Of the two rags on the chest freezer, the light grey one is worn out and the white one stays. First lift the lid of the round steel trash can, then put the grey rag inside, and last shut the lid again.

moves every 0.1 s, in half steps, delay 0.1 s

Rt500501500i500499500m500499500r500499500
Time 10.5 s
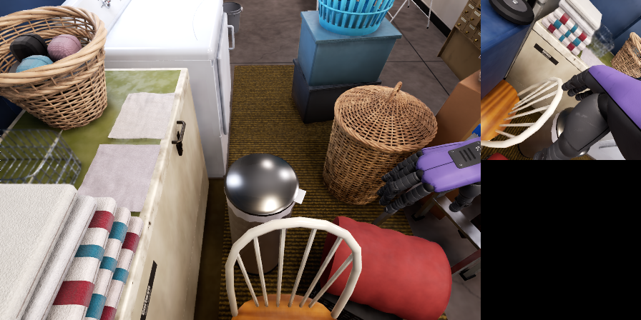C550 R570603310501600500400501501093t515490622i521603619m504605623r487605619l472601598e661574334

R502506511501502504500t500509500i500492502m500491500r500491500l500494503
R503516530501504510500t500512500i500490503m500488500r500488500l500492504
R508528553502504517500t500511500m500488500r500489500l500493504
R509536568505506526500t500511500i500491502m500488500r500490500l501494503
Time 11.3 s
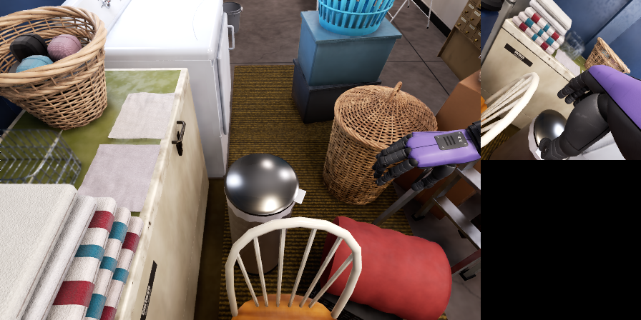C550 R572615333474596506404474509066t515506622i521587623m504587623r488589620l472589604e684584353

R512554595504510537500t500503500
R515556595504512537500t500502500i500498500m500498500
R514554594504512537500t500508499i500495500m500497499
R512554595504512537500t500502500i500499500m500499500
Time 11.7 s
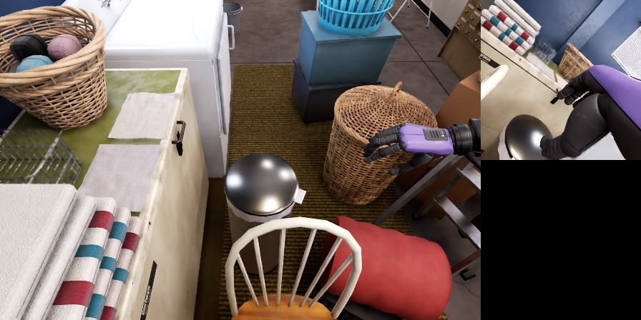C550 R574626353451586512415449515060t515510622i521584623m504585623r488585620l472587605e701586362

R510550589506512536500t500499500i500502500m500501500
R509546580505512531500
R506536562503510524500
R505526547504508519500
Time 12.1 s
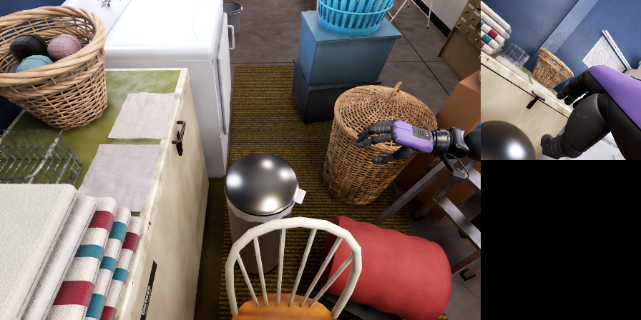C550 R576636371433572520431431520059t515510622i521585623m504585623r488585620l472587605e705585362

R503514527502504511500
R501506513501502504500
hold
hold
